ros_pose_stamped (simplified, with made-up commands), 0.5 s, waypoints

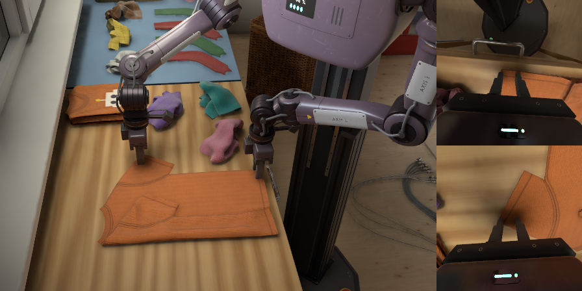R 233 -426 775, 0 0 -100, 71 70 0, 26. L 74 -125 776, 0 0 -100, 72 70 0, 26. Base. Camera 959 359 1717, -62 -44 -65, -59 80 3
right_pose: {position: {x: 0.2330, y: -0.4262, z: 0.7745}, orientation: {x: -0.387, y: -0.922, z: -0.001, w: 0.001}}
right_gripper: {position: 0.0263}
left_pose: {position: {x: 0.0738, y: -0.1248, z: 0.7762}, orientation: {x: -0.390, y: -0.921, z: 0.000, w: 0.002}}
left_gripper: {position: 0.0258}
base: {forward: 0.0000, left: 0.0000, turn_left: 0.000}

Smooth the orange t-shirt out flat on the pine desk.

right_pose: {position: {x: 0.2337, y: -0.4255, z: 0.7725}, orientation: {x: -0.387, y: -0.922, z: -0.001, w: 0.001}}
right_gripper: {position: 0.0213}
left_pose: {position: {x: 0.0748, y: -0.1239, z: 0.7736}, orientation: {x: -0.390, y: -0.921, z: 0.000, w: 0.002}}
left_gripper: {position: 0.0207}
